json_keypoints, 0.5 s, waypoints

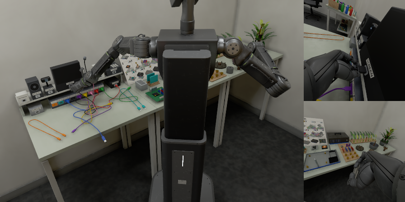R 421 -303 262, 4 50 -86, 100 -9 0, 8, tips 15 25 91, 15 55 92, 5 36 62, -8 34 56, -18 33 50. L 307 764 125, 65 58 -49, 75 -60 28, 2, tips 12 -31 105, 24 -54 107, 5 -36 102, -8 -36 47, -18 -35 43. Base. Camera -1088 1 935, 83 13 -54, 12 -99 -5
{"right": {"points": [416.0, -363.2, 365.6, 407.3, -301.7, 262.0, 435.4, -304.3, 261.9], "thumb": [14.7, 24.6, 90.7], "index": [14.9, 54.5, 91.7], "middle": [5.0, 36.1, 62.4], "ring": [-8.4, 33.6, 55.8], "little": [-18.1, 33.0, 49.7]}, "left": {"points": [228.7, 693.7, 184.1, 314.8, 757.0, 128.5, 298.6, 770.0, 122.4], "thumb": [11.7, -30.8, 104.5], "index": [24.2, -54.1, 107.3], "middle": [4.5, -36.0, 101.8], "ring": [-8.2, -36.1, 46.9], "little": [-18.5, -35.1, 42.6]}, "base": [0.0, 0.0, 0.000]}

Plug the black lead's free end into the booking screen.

{"right": {"points": [417.9, -360.7, 365.7, 409.1, -299.6, 261.8, 437.1, -302.1, 261.8]}, "left": {"points": [228.8, 694.5, 181.8, 314.9, 758.1, 126.8, 300.0, 770.2, 121.1], "thumb": [19.0, -70.5, 79.5], "index": [14.9, -26.6, 95.3], "middle": [3.0, -23.8, 93.4], "ring": [-8.3, -35.5, 46.5], "little": [-18.2, -35.1, 42.6]}, "base": [0.1, 0.1, 0.000]}
